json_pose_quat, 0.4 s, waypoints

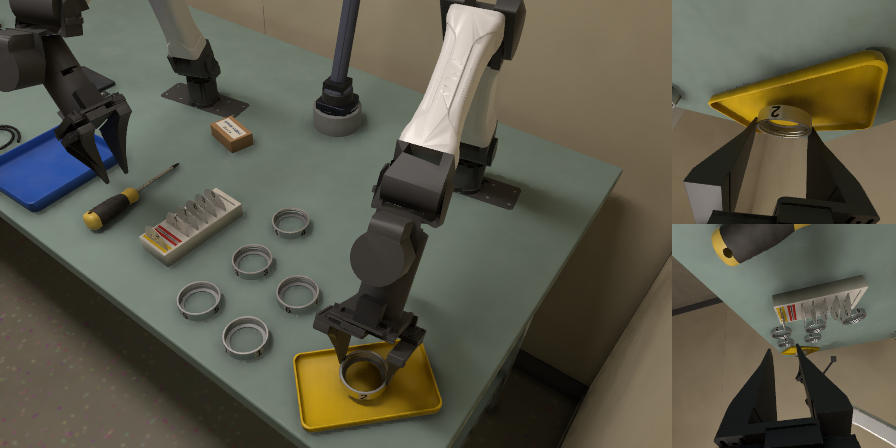R 453 -149 128, 14 64 -76, -97 22 0, 30. L 522 316 37, 57 -1 -82, -1 100 -2, 63. Camera 899 461 667, -65 -33 -69, -47 88 1
{"right": {"position": [0.453, -0.149, 0.128], "rotation": [0.271, -0.584, 0.734, 0.217], "gripper": 0.030}, "left": {"position": [0.522, 0.316, 0.037], "rotation": [0.299, -0.008, 0.954, -0.007], "gripper": 0.063}}

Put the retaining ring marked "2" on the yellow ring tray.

{"right": {"position": [0.453, -0.149, 0.127], "rotation": [0.270, -0.585, 0.733, 0.217]}, "left": {"position": [0.523, 0.316, 0.024], "rotation": [0.303, -0.004, 0.953, -0.008], "gripper": 0.075}}
